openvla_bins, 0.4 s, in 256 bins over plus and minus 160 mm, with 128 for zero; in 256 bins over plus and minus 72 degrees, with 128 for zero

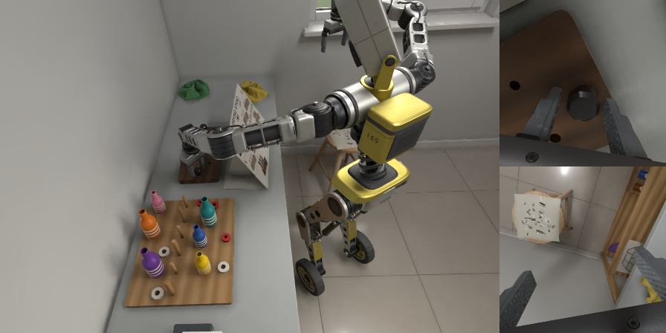R 389 -559 1385, 5 69 73, -87 39 -31, 110. L -230 15 1305, 4 69 73, -63 58 -51, 46. Base. Camera 1003, -5 -69 -73

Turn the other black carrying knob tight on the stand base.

128 128 128 128 128 128 255 128 128 128 125 80 77 108 128 128 128
